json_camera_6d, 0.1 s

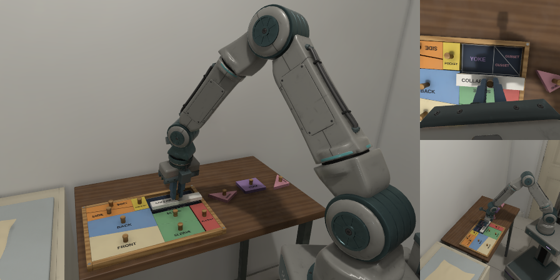R -103 165 936, -14 84 53, 84 -18 51, 14. Base. Camera 554, 2 -93 -36
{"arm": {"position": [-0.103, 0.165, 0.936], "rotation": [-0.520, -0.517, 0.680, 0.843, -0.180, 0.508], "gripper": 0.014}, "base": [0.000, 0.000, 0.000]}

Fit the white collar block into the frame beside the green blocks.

{"arm": {"position": [-0.103, 0.170, 0.937], "rotation": [-0.520, -0.517, 0.680, 0.843, -0.180, 0.508], "gripper": 0.000}, "base": [0.000, 0.000, 0.000]}
